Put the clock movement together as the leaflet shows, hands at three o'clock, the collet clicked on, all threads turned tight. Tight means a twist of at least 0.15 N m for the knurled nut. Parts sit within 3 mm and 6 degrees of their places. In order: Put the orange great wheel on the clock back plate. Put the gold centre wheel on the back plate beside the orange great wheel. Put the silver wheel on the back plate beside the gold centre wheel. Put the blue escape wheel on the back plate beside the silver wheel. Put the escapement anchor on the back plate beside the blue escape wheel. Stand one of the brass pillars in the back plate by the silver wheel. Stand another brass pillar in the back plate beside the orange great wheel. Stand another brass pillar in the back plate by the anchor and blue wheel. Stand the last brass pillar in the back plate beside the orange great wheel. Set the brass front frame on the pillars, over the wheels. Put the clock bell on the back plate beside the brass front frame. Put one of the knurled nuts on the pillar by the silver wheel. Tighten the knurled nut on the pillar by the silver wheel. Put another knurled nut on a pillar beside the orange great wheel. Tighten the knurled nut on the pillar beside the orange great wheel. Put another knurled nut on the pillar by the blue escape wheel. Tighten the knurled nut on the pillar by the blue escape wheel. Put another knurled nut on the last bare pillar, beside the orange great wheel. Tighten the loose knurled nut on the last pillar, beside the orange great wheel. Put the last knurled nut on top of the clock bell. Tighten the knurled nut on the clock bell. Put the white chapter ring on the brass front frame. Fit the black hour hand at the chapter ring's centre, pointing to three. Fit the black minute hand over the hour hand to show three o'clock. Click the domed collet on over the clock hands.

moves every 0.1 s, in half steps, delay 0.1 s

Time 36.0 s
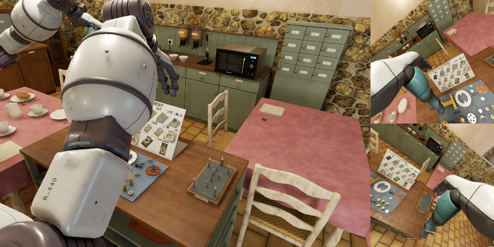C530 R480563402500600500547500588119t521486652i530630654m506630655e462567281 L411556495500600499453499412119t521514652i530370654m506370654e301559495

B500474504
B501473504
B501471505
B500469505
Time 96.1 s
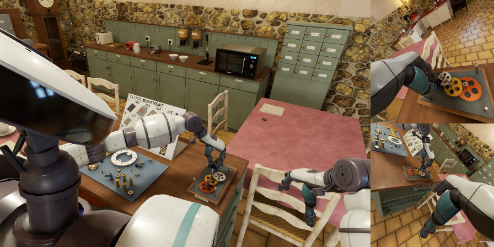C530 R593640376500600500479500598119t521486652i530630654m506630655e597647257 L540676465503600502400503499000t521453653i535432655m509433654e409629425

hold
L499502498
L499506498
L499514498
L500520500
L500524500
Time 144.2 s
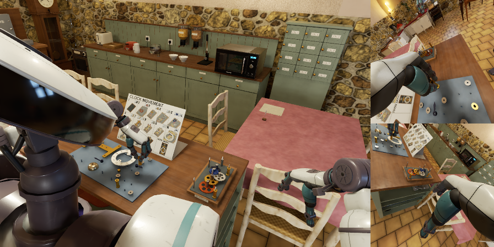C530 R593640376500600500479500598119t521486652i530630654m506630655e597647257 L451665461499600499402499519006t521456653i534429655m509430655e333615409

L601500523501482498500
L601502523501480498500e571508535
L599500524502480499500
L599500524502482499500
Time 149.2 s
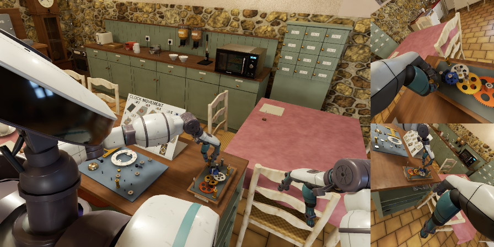C530 R593640376500600500479500598119t521486652i530630654m506630655e597647257 L536683480500600499407500464006t521456653i534430655m509430655e408626426

L500512500
L500508500
L499506498
hold
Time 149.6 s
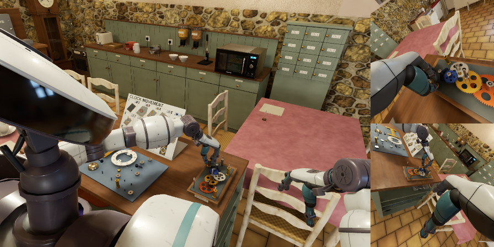C530 R593640376500600500479500598119t521486652i530630654m506630655e597647257 L536685480500600500407500464006t521456653i534430655m509430655e408627426

L500500500
hold
hold
L500502500
L500504500499500498500
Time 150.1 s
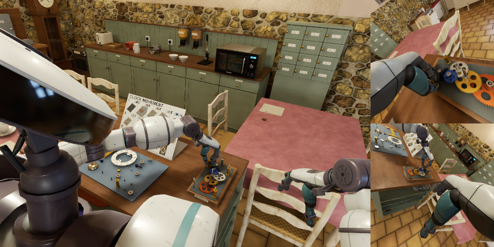C530 R593640376500600500479500598119t521486652i530630654m506630655e597647257 L536686480500600500407500464006t521456653i534430655m509430655e408627425

L500508500
L498508501
hold
L500504500
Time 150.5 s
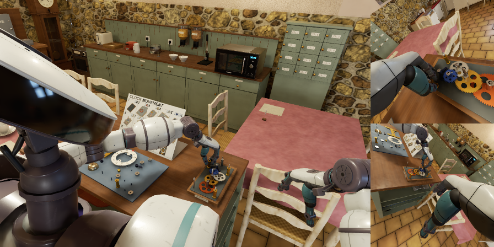C530 R593640376500600500479500598119t521486652i530630654m506630655e597647257 L536686480501600499407501464006t521456653i534430655m509430655e407628425

hold
Lt502493498i500503499
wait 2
Lt501497499i499502499m500502499
Lt499500500i499500500m500501500
Lt500501500m500499500
Li500499500
Lt500501500i500499500m500498500
Lt500501500i500498500m500498500
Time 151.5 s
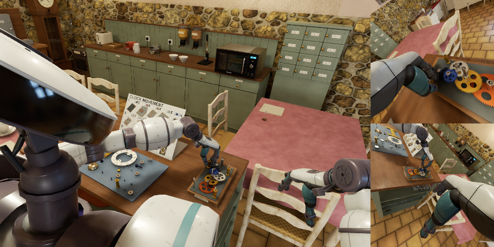C530 R593640376500600500479500598119t521486652i530630654m506630655e597647257 L536687480501600499407501464009t522458653i534429655m509429655e408628425

Lt500505500i500494500m500494500
Lt500504500m500494500
Lt500502500m500496500
Li500499500m500499500
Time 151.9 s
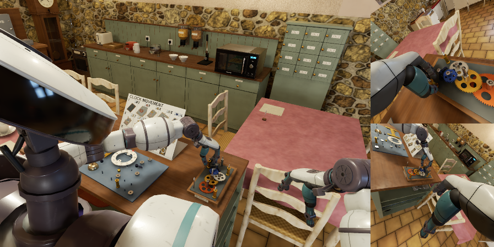C530 R593640376500600500479500598119t521486652i530630654m506630655e597647257 L536687480501600499407501464019t521462653i534423655m509422655e408628425

L500494500
L500484500
L500466500m500501500
L500446500
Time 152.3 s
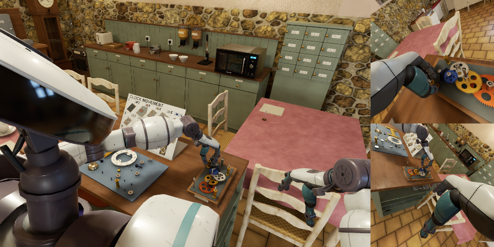C530 R593640376500600500479500598119t521486652i530630654m506630655e597647257 L536683480501600499407501464018t522461653i534423655m509423655e407626426

L500442500e495468512
L500456500
L499478498
hold
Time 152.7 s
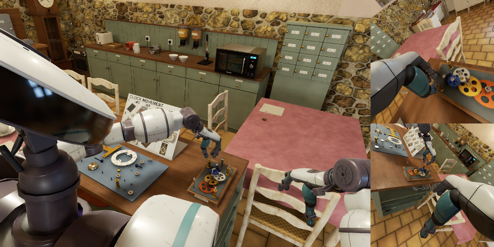C530 R593640376500600500479500598119t521486652i530630654m506630655e596647257 L536674479501600499407501464018t522461653i534423655m509423655e406622427

hold
hold
hold
Le503512495
Le509534487
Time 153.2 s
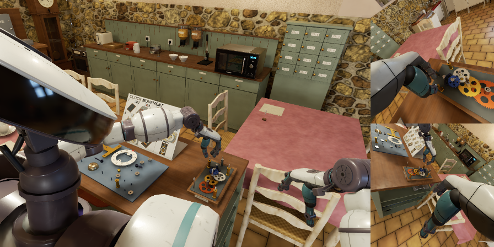C530 R593640376500600500479500598119t521486652i530630654m506630655e597647257 L536674480501600499407501464018t522461653i534423655m509423655e407622427

Le515550479
Le520556474
Le524554473
L500500500e525552471
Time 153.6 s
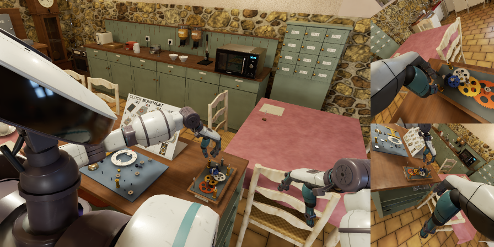C530 R593640376500600500479500598119t521486652i530630654m506630655e597647257 L536674480502600499407501464018t522461653i534423655m509423655e410633422

Le529550470
Le531546469
Le523534477
hold
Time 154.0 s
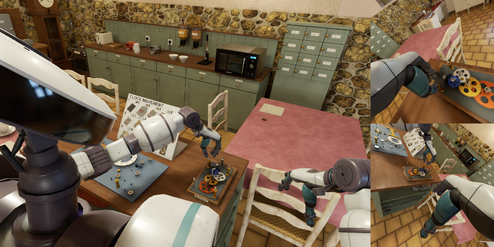C530 R593640376500600500479500598119t521486652i530630654m506630655e597647257 L536674480502600499407501464018t522461653i534423655m509423655e416643416

hold
hold
hold
hold
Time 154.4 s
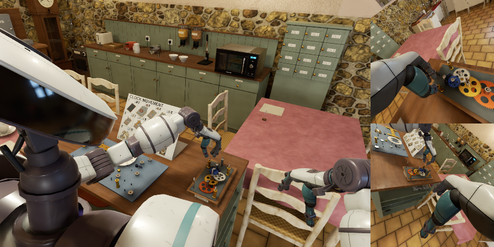C530 R593640376500600500479500598119t521486652i530630654m506630655e597647257 L536674480501600499407501464018t522461653i534423655m509423655e416643416

L498490499t500501500i500499500m500499500
L489482497
L465484491500502500500
L437494481500504500500
L415498475500504500500
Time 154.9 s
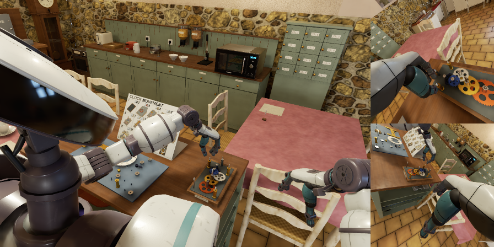C530 R594640376500600500479500598119t521486652i530630654m506630655e597647257 L531671478501600500406501465019t521462653i534422655m509423655e409645416

L402498472500504500500
L397500469498506501500
L397502469499506502500
L397500469499504502500
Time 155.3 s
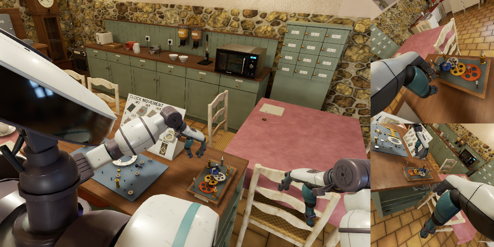C530 R593640376500600500479500598119t521486652i530630654m506630655e596647257 L510671472501600501405501468020t521462654i534422655m509422655e388649413

L397500469498504501500
L397502469496506501500
L397502469497506503500
L397500469
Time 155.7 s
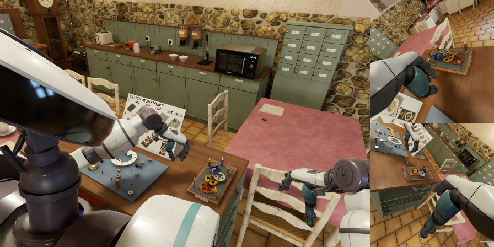C530 R593640376500600500479500598119t521486652i530630654m506630655e596647257 L489671466501600501404501472020t521462654i534422655m509422655e367651407

L397500469498504501500
L397502469498506501500
L397500469498506501500
L397500469497504503500
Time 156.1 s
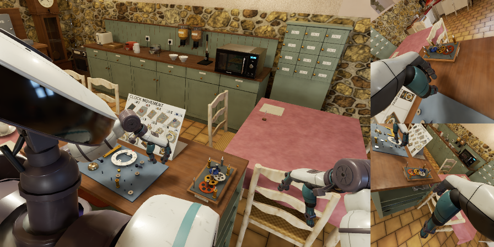C530 R593640376500600500479500598119t521486652i530630654m506630655e596647257 L467670459500600501403501475020t521462654i534422655m509422655e346649398

L397502469497504503500
L397504469498506501500
L397510469498506501500
L399526470498504501500
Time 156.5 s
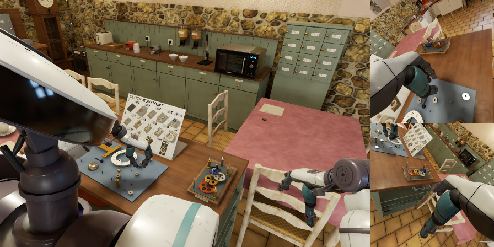C530 R593640376500600500479500598119t521486652i530630654m506630655e596647257 L448671453500600501402500478020t521462654i534422655m509422655e331645390

L406542471498504501500
L419556475
L435556482499502502500
L462544489499502502500
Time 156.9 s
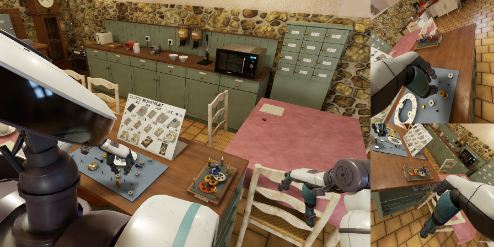C530 R593640376500600500479500598119t521486652i530630654m506630655e596647257 L426680446500600500402500481020t521462654i534422655m509422655e312636375

L487526497
L498512501
L500504500
hold
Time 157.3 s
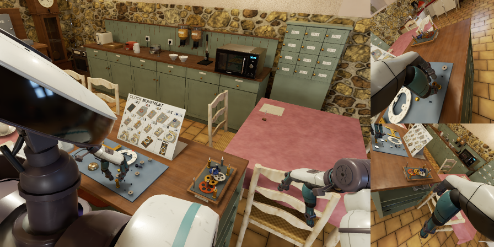C530 R593640376500600500479500598119t521486652i530630654m506630655e597647257 L423685446499600500402499482020t521462654i534422655m509422655e310636373

hold
hold
hold
L501508502
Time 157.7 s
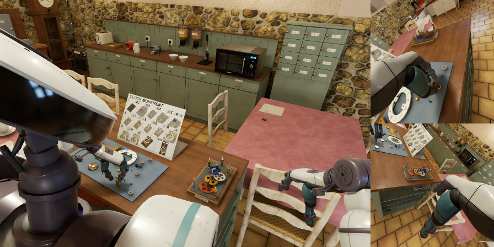C530 R593640376500600500479500598119t521486652i530630654m506630655e597647257 L423685445499600500402499482020t521462654i534422655m509422655e310636373

L501516502499500498500
L500522500
L500518500
L502512499
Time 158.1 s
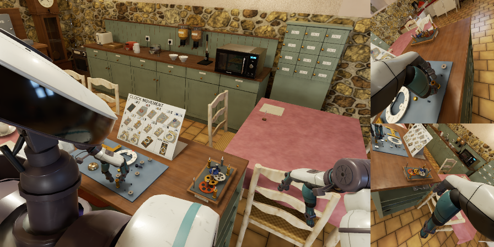C530 R593640376500600500479500598119t521486652i530630654m506630655e597647257 L423689446500600500402500482020t521462654i534422655m509422655e311638372

hold
hold
Lt500497500i500502500m500502500
Lt500494500i500506500m500506500
Lt500494500
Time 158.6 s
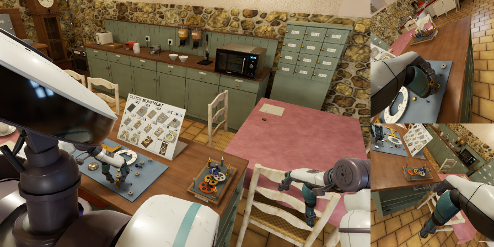C530 R593640376500600500479500598119t521486652i530630654m506630655e597647257 L423689446500600500402500482015t522460654i534424655m509425655e311638372

Lt500494500i500506500m500506500
Lt500499500i500506500m500503500
Lt500497499i499502499m500502499
Lt500493498i499502499m500503498
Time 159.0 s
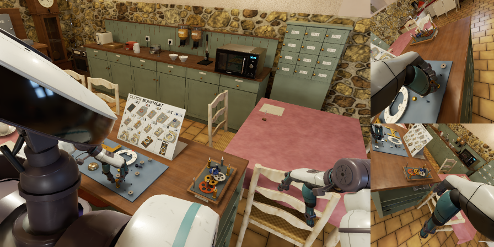C530 R593640376500600500479500598119t521486652i530630654m506630655e597647257 L423689446500600500402500482009t521458654i534430655m509429655e311638372

Lt501492497
hold
L500494500t500494498i499503499
L500486500
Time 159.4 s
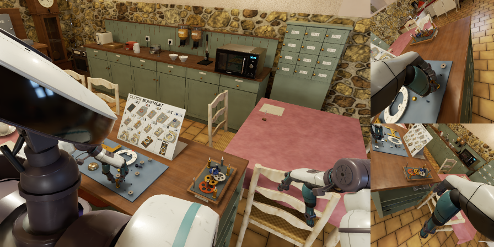C530 R593640376500600500479500598119t521486652i530630654m506630655e597647257 L423689446500600500402500482007t522455653i534428655m509429655e311638372

L500466500
L504448499
L523432500
L548428500
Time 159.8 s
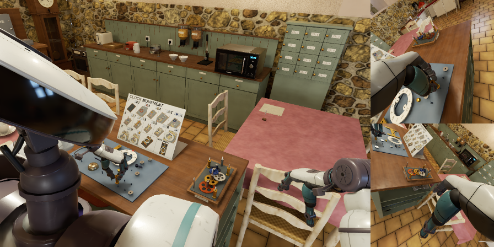C530 R593640376500600500479500598119t521486652i530630654m506630655e597647257 L425679446500600500402500481007t522456653i533428655m509429655e311636375

L570430498
L584436499
L597450498
L602466496498500499500
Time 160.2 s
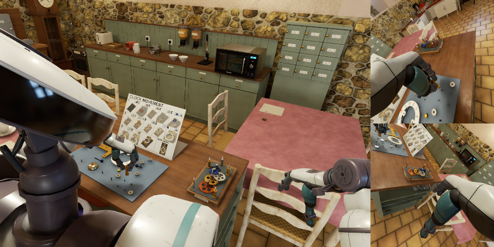C530 R593640376500600500479500598119t521486652i530630654m506630655e597647257 L442666445500600500402499482007t522456653i533428655m509429655e324640387

L604484496
L605494498499500498500
L605500498
L607500497501500498500
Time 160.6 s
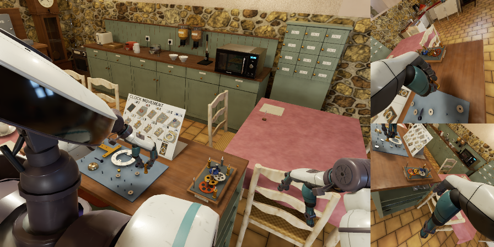C530 R593640376500600500479500598119t521486652i530630654m506630655e597647257 L464664444500600498402500482007t522456653i533428655m509429655e343647397

L606500495
L606498495
L604500496t499495499
L605500498499500498500
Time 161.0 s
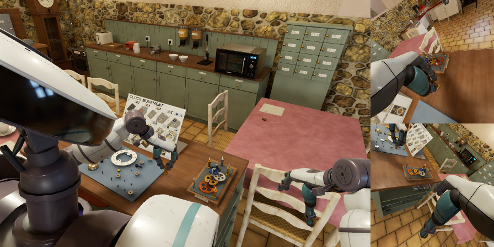C530 R593640376500600500479500598119t521486652i530630654m506630655e597646257 L487664444501600498402500482007t522456653i533428655m509429655e363651405

L604500496
L602500496501500498500
L590502497
L573506495501500498500
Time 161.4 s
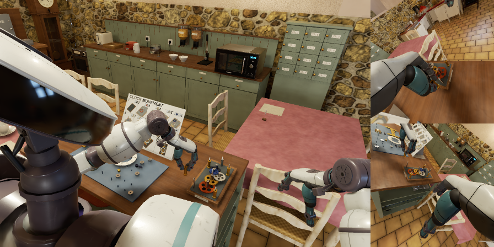C530 R593640376500600500479500598119t521486652i530630654m506630655e597647257 L508664443501600498402501482007t522456653i533428655m509429655e383653409

L543512497
L516516498
L501512502
L498504501
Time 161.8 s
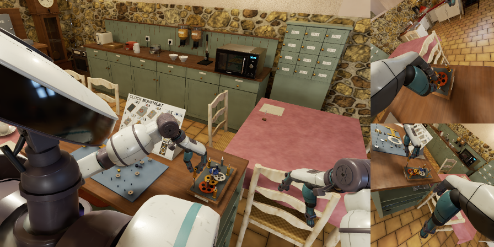C530 R593640376500600500479500598119t521486652i530630654m506630655e597647257 L514667442502600498402501482007t522456653i533428655m509429655e388654409

hold
hold
hold
hold
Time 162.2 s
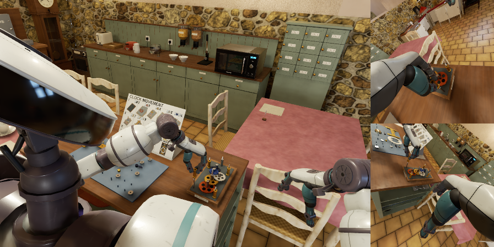C530 R593640376500600500479500598119t521486652i530630654m506630655e597647257 L514667442502600498402502482007t522456653i533428655m509429655e387654409

hold
L500502500
L500504500
L500508500
L500508500
L500508500
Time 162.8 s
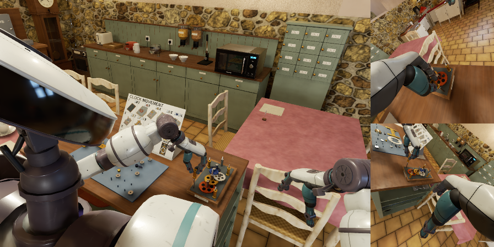C530 R593640376500600500479500598119t521486652i530630654m506630655e597647257 L514668442502600498402502482007t522456653i533428655m509429655e387655409

L500508500
hold
hold
hold
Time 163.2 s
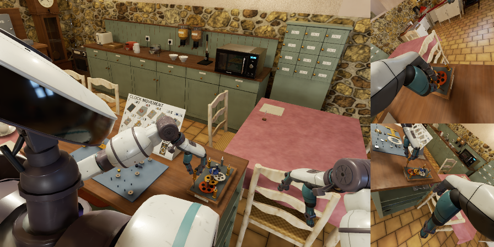C530 R593640376500600500479500598119t521486652i530630654m506630655e597647257 L514670442502600498402502482007t522456653i533428655m509429655e387655408

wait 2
L500502500
L498506501499500498500
L498512501
L499518498
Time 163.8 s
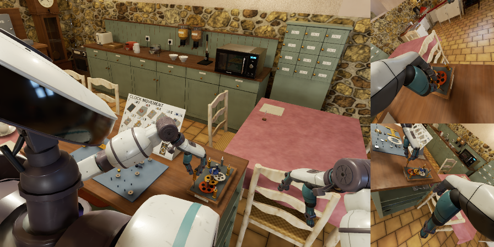C530 R593640376500600500479500598119t521486652i530630654m506630655e597647257 L514671442503600498402502482007t522456653i533428655m509429655e386656408

L499522498
L500524500
L501522502
L500522500
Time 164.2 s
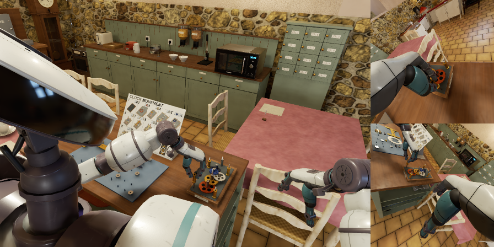C530 R593640376500600500479500598119t521486652i530630654m506630655e597647257 L514676442503600498402503482007t522456653i533428655m509429655e386658406

L500524500
L500524500502500499500
L500524500
L499522498
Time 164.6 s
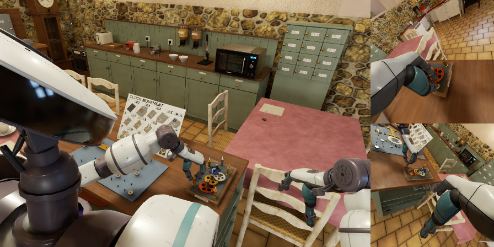C530 R593640376500600500479500598119t521486652i530630654m506630655e597647257 L514681442503600499402503482007t522456653i533428655m509429655e385659404

L500520500
L500516500
L500514500
L500510500
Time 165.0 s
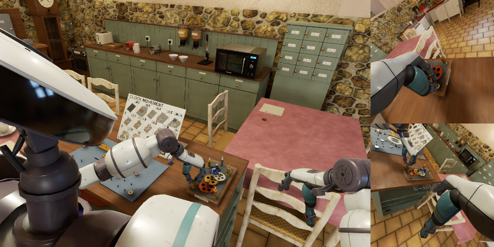C530 R593640376500600500479500598119t521486652i530630654m506630655e597647257 L514684442503600499402503482007t522456653i533428655m509429655e385661403

L500506500
hold
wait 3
Lt500498499i500501499m500501499
Lt501500500i500500501m500500501
